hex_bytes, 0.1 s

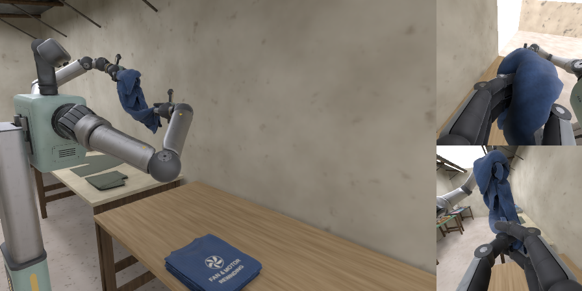R -287 151 1303, -63 4 77, 78 1 63, 0, tips 0 6 142, 23 -14 139, 0 18 151, -23 -14 139. L -473 13 1492, 80 34 -50, -53 0 -85, 11, tips 0 31 144, 23 5 144, 0 2 145, -23 6 143. Base. Camera 804, 0 24 97, 100 -1 0

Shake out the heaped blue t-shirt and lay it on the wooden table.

88C8147EB7B77D1806FFF8008008008008008008008008008008008007C38057F68178007F9FFF800800800800800800800800800800800800800800800
